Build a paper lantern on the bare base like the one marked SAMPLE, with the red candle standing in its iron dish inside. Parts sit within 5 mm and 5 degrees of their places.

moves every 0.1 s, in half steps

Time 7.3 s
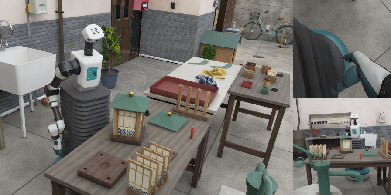C524 R359842734527571565499567426096t515488623i521606624m504606625r487607622l472604602e331723762

R502498500
B499499505
B498498517
B496496532
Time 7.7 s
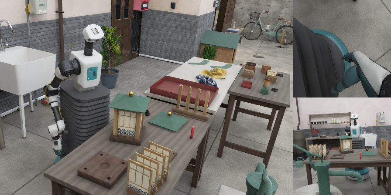C524 R359842732525571565501567426096t515488623i521606624m504606625r487607622l472604602e331723761

B494494547
B493492559
B492492566
B492491569
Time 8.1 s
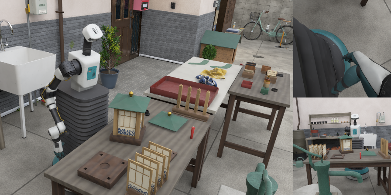C524 R361842726513571569514567428096t515488623i521606624m504606625r487607622l472604602e328723750

B492491569
B493492564
B494493553
B495495541
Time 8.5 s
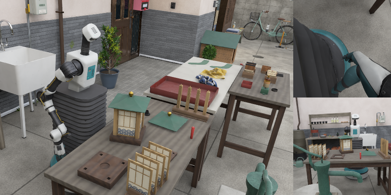C524 R364842719500571570527567431096t515488623i521606624m504606625r487607622l472604602e327723736

B497497526
B498499512
B498499511
B496499523
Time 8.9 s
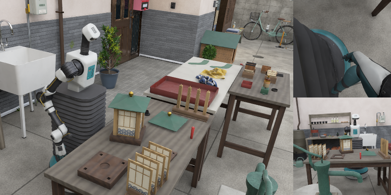C524 R365842718497571570531567433096t515488623i521606624m504606625r487607622l472604602e327723732

B494498539
B491496553
B489495563
B489495570
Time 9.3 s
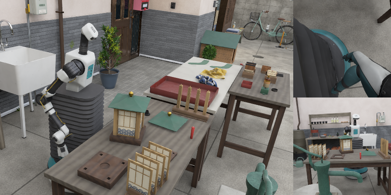C524 R368842714485571569541567439096t515488623i521606624m504606625r487607622l472604602e329723723

B489496569
B489496566
B491496559
B493496548
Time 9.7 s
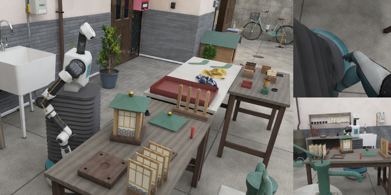C524 R373842712473571564552567448096t515488623i521606624m504606625r487607622l472604602e333723712

B495498533
B497499517
hold
hold
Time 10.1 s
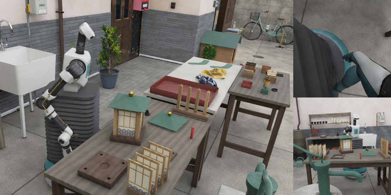C524 R374842711470571563555567450096t515488623i521606624m504606625r487607622l472604602e335723709

hold
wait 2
Rr500498500
Ri501500500m501500500r500475500l501490505
Ri502500500m502500500r501445484l504460505
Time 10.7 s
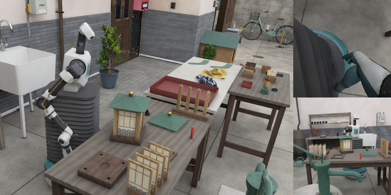C524 R374842711470571563555567450096t515488623i522605624m504606625r487591622l472599605e335723709

Rr502441459l507438484
Ri502500500r503461446l506448457
Rr501487462l503475456
Rr501499484l500497475
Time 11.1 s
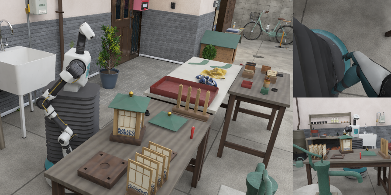C524 R374842711470571563555567450096t515488623i524605624m506606625r490540569l479538566e334723709

Rr500500495l500500493
R504496500t500506501i500491501m500493500r500500498l500501495
R511490493502494498500t500512501i500485501m500488500
R521484484504488496500t500513501i500486500m500488500
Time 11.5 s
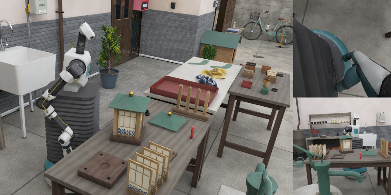C524 R375841710469571563557567452084t515496624i524593626m506597625r490540566l478539560e335723708

R530478477503482492500t500513500i500489500m500488500
R540470476503476488500t500512500i500488500m500488500l501500500
R554462475501470486500t500512500i500494500m501488500
R568456475500464482500t500506500i500495500m501495500
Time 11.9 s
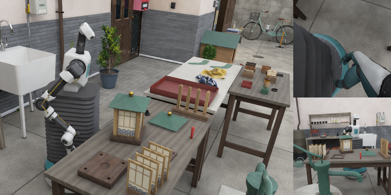C524 R384835704464573558570562465057t515511624i524582625m506583625r490540566l479539560e335722701

R580450478498460480500t500504500i500498500m500495500
R587448481498458478500t500502500m500499500
R583450486498460478500t500510499i499494499m500495499r500500498l500500498
R575454489496466480500t500503500i500498500m500498500r500500499l500499500
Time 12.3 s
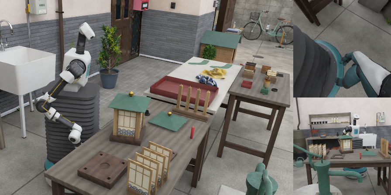C524 R401825700461580546586550486046t515517624i523577625m506579625r490540565l479539559e338723694

R563460492496472484500t500509499i500495500m500494499r500501498l500500498
R552468493497478488500t500496500i500502500m500501500r500500501l500500501
R538476496499484490500
R524482498499488494500
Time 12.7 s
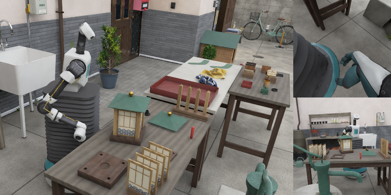C524 R411820699462584538591542499048t515516624i523578625m506579625r490540566l478539559e341724690

R512488499
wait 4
R500498502
hold
hold
R502496502
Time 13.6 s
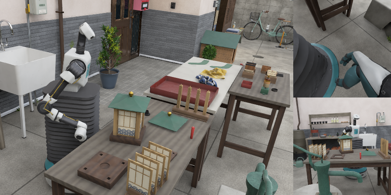C524 R411819699461584538591542500050t515515624i523579625m507580625r490540566l478539559e342724689

R502490502
R504476502500500498500e498484500
R504460500e498468500
R504446500e496456500
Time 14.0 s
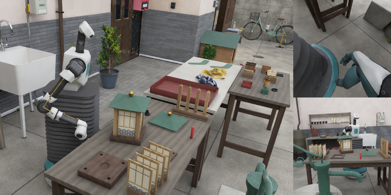C524 R413814699462585538591541500050t515515624i523579625m507580625r490540566l478539559e341721689

R498444502e494454499
R498448502e494456501
R498454500e496460502
R498462500e501464506
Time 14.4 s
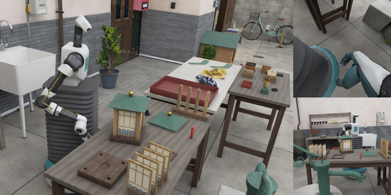C524 R412804699462585538591541500050t515515624i523579625m507580625r490540566l478539559e340712689

R498476502e505474508
R498492502
hold
hold
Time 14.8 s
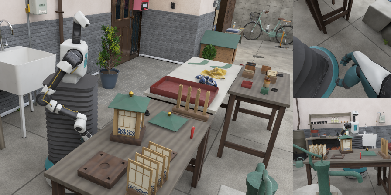C524 R411801699462585538591541500050t515515624i523579625m507580625r490540566l478539559e341708691

hold
hold
R509484505502496502500
R515470511504492504500
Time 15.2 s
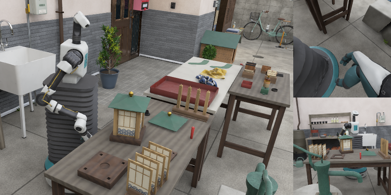C524 R412801699461584538591541501050t515514624i523579625m507580625r490540566l478539559e341708690

R524454516508488503500
R528442521510484503500
R537426529512478501500
R544414536514476501500
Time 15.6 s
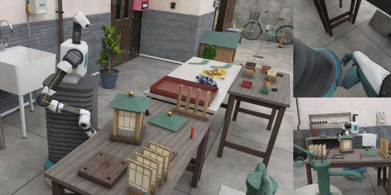C524 R417789703456581539590542514050t515514624i523579625m507580625r490540566l478539559e344708686

R550400543514472499500
R555388549514470495500
R557384551513470489500
R561382552513472485500
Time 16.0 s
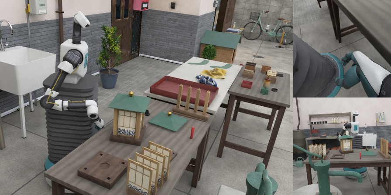C524 R427768712452580536586536536050t515514624i523579625m507580625r490540566l478539560e351711683

R563382550512472481500
R565382548510472479500
R567380544508472475500
R568380541507474471500
